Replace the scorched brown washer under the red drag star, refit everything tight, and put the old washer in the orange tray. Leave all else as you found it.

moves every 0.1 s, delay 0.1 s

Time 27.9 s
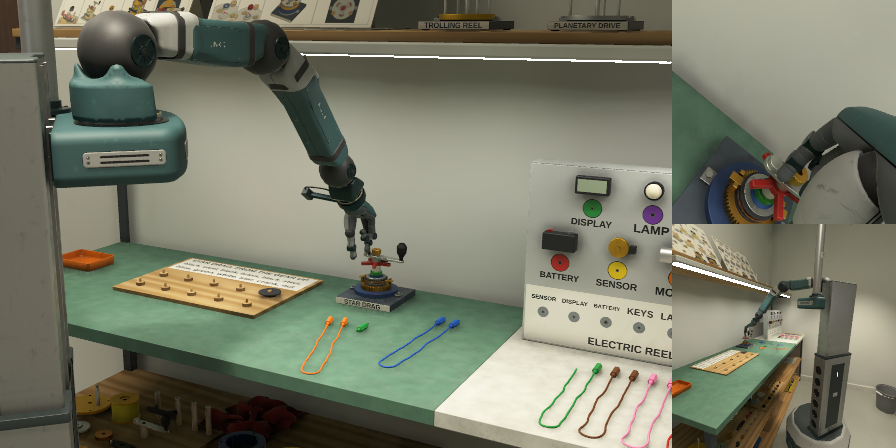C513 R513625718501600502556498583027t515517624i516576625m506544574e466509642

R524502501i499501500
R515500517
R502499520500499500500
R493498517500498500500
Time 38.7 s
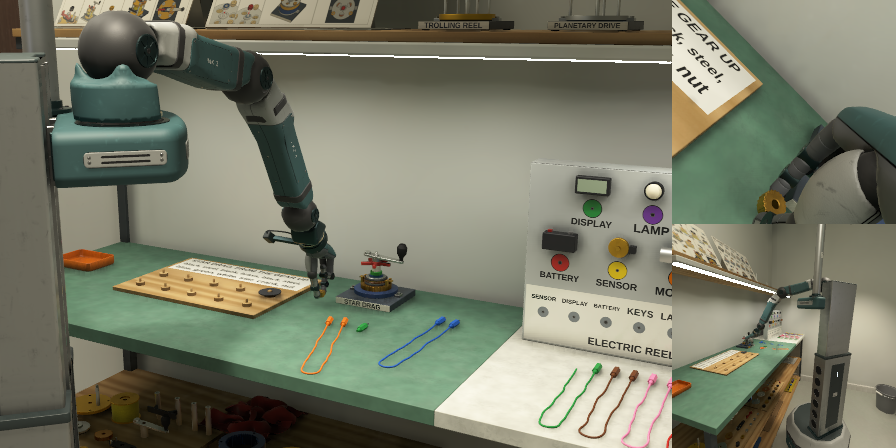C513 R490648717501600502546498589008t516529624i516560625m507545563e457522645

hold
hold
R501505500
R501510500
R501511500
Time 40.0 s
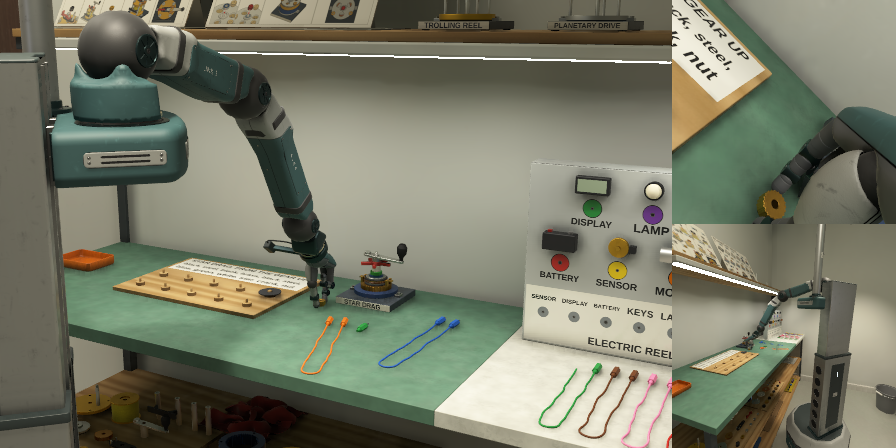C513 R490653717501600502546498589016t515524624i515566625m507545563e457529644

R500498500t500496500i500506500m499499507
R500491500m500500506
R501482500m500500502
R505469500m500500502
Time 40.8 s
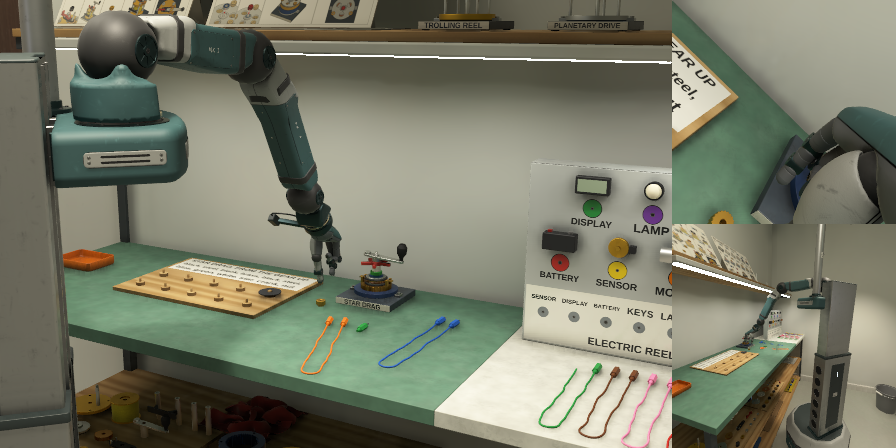C513 R494635718501600502548497588025t515519624i515575625m506543574e460511645

R541457501499506501500
R550468502499507501500
R556480503500507500500
R555490502500506500500
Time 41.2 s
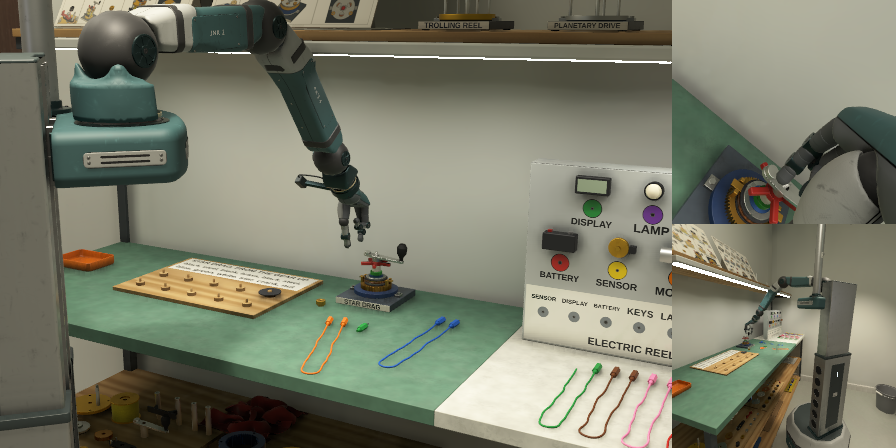C513 R512617719501600502555498583025t515519624i515575625m506543574e466500641

R549495501500506500500
R537499500500504499500
R525501499501503499500
R512501499
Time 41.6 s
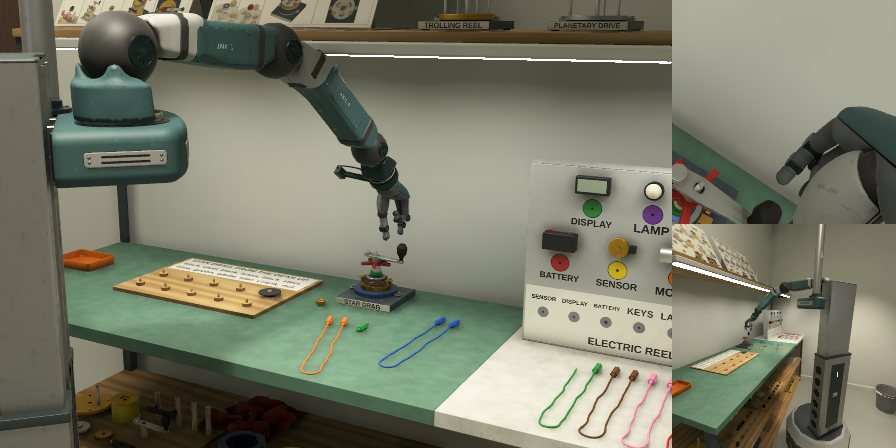C513 R533614720501600501562499578025t515519624i515575625m506543574e472511637

R504501499
hold
R501500500
hold
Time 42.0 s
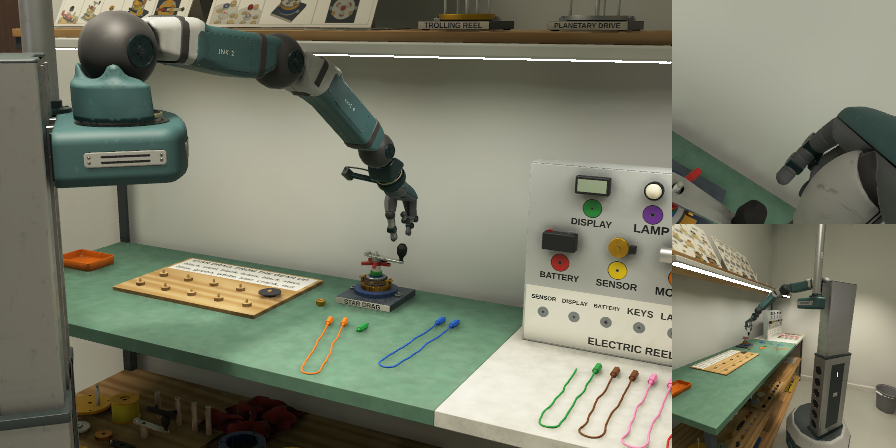C513 R536614719501600502563498577025t515519624i515575625m506543574e473514636

hold
R500505500
R501511500
R501515500
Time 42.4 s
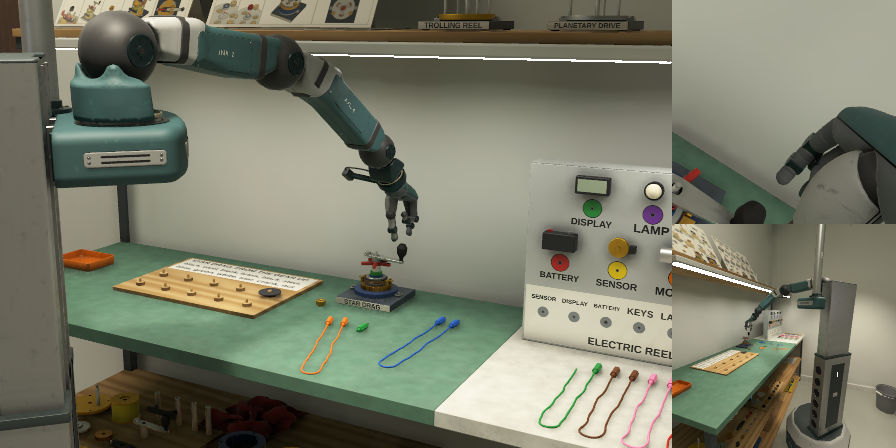C513 R536615720501600502563498577025t515519624i515575625m506543574e473516636

R501515500
R500514500
R500511500500500500500t500505500i500496500
R500507500
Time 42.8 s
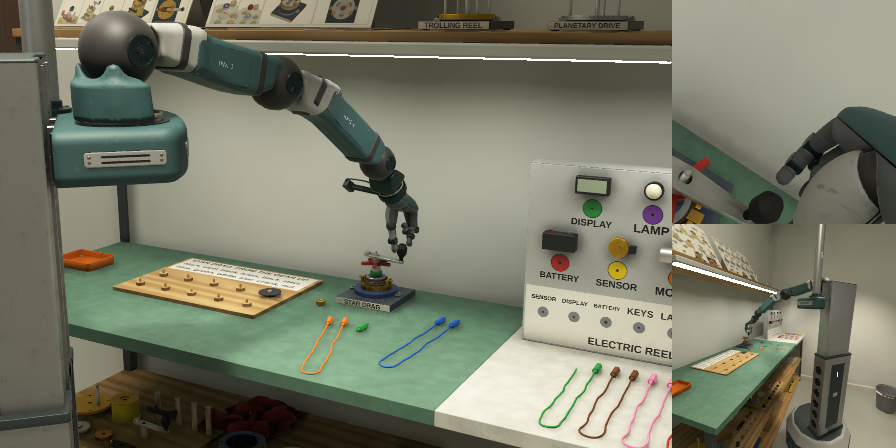C513 R536621720501600502563498577025t515519624i515575625m506543574e472525635

hold
Rt500503500i500497500
Rt500503500i500497500
Ri500497500
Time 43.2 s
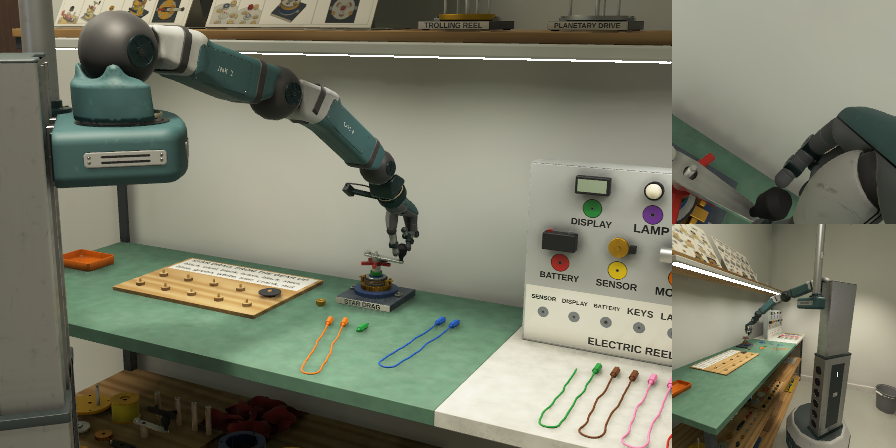C513 R536623720501600502563498577018t515524624i516571625m506543574e471528634

Rt500503500i500497500
Rt500503500i500497500
Ri499497500
Rt499498500i499497500
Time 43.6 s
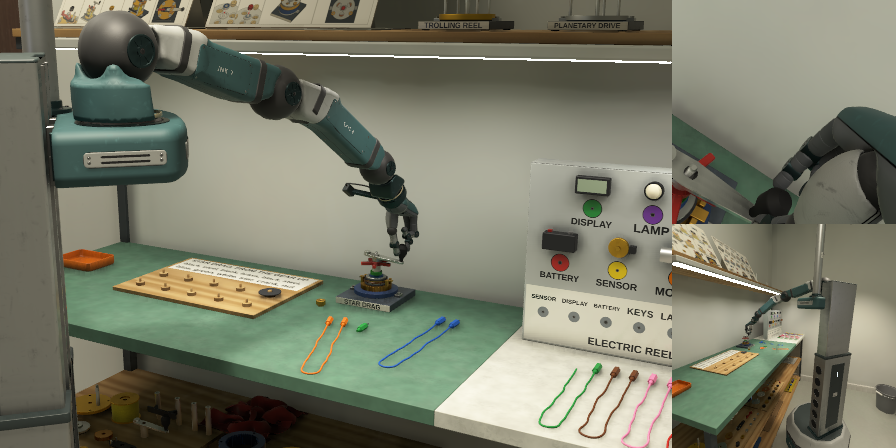C513 R536623720501600502563498577012t516528624i516567625m506543574e471528634

Ri500496500
Ri500496500
Rt500499500i500496500
Ri500496500
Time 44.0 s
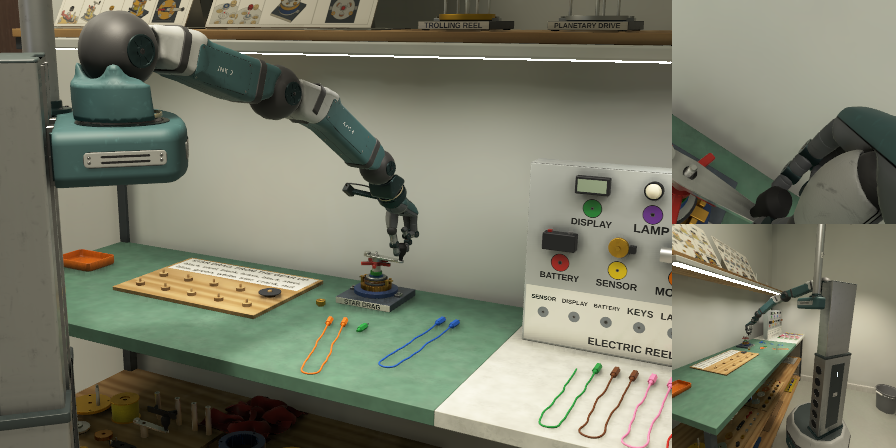C513 R536623720501600502563498577012t515526624i515563625m506543574e471528634

Ri500495500
Ri500497500
Rt501508499i501493498m500500499
Rt502517496i503486495m500500497
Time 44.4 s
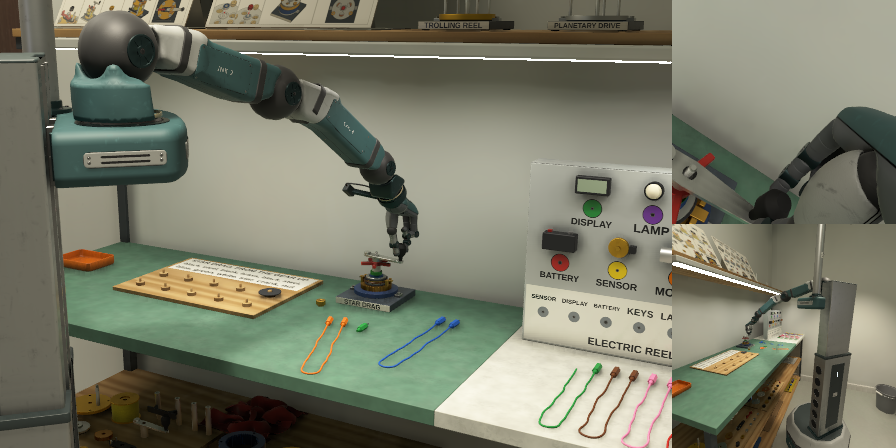C513 R536623720501600502563498577012t515525624i515560626m506543574e471528634

Rt502523493i504480491
R500499499501502502500m500500497
R500497499502505503500t502523493i503479491m500500497
R500495500502504502500t502522493m500500497
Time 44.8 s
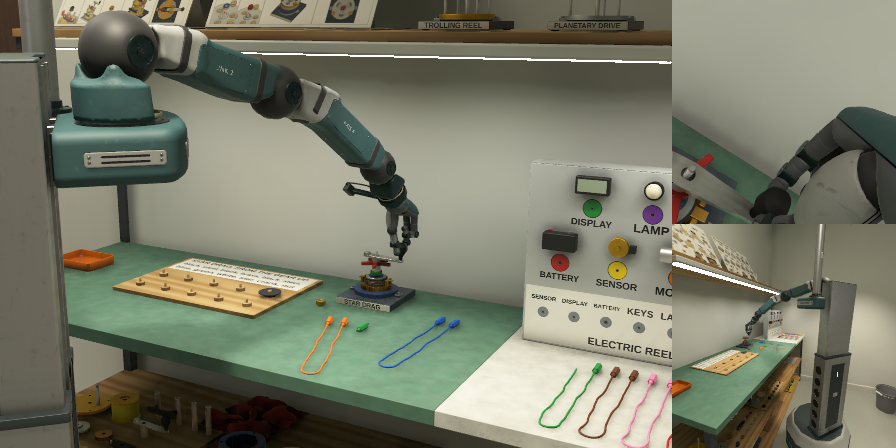C513 R536623719500600503565498576008t515528624i518559625m506543571e471528634

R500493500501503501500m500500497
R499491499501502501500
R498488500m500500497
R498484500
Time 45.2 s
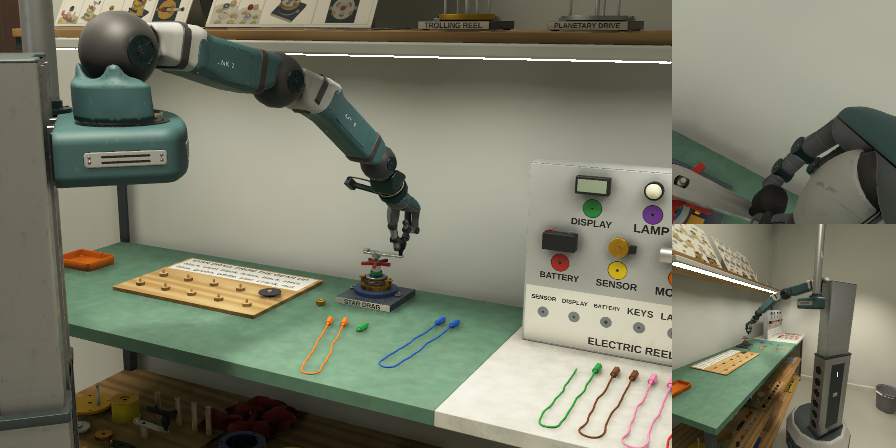C513 R537620719498600505569498573008t517528624i523559625m506543567e472523635

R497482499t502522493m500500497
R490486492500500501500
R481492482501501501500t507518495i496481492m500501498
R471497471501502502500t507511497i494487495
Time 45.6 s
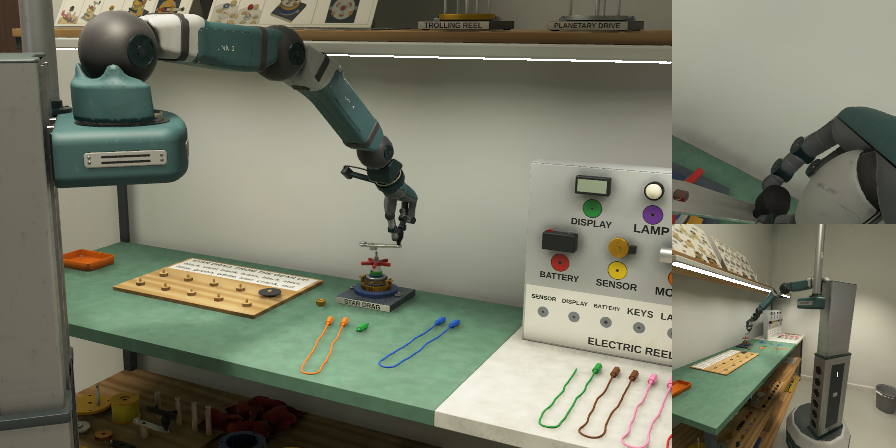C513 R534614717498600506569498572007t513529624i523558625m506543564e473511636

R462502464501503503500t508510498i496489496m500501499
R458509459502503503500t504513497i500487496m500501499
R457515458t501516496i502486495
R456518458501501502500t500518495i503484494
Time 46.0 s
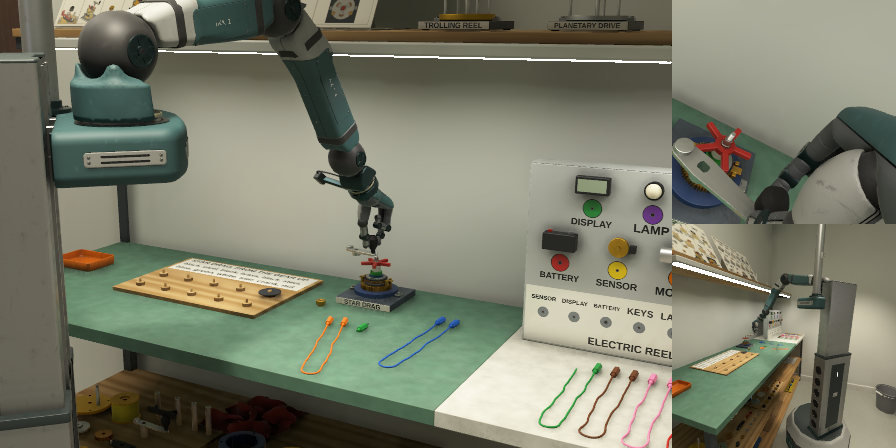C513 R517616701495599509572497569009t520528624i516559625m506545563e472492636

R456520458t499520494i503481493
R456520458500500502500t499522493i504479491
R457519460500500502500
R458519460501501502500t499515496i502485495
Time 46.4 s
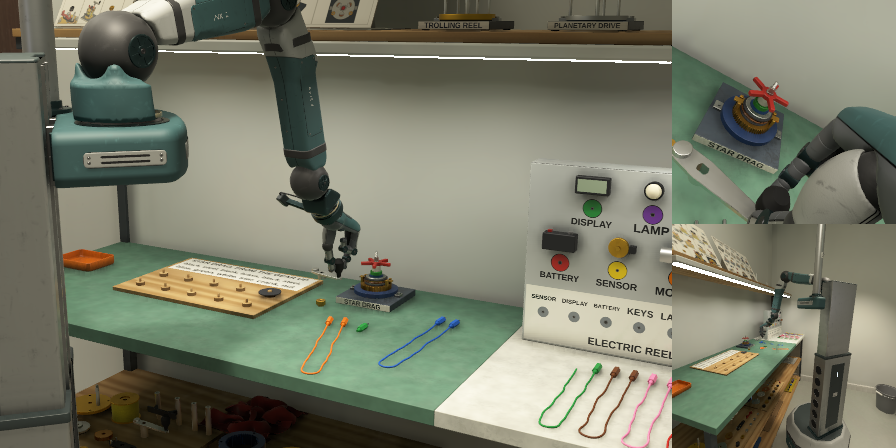C513 R498624683494599511572497569009t519528624i516559625m506545563e470488636

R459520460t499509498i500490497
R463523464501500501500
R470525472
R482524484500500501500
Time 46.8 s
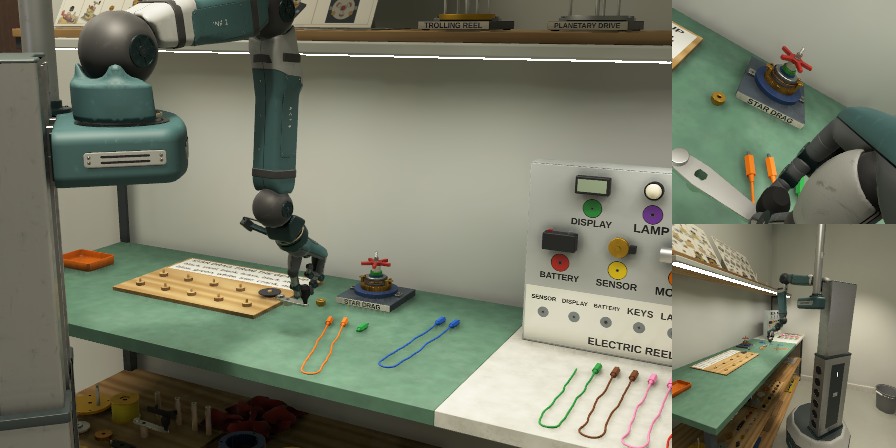C513 R482633666492599513573497569010t518528625i516560626m506545562e469493638

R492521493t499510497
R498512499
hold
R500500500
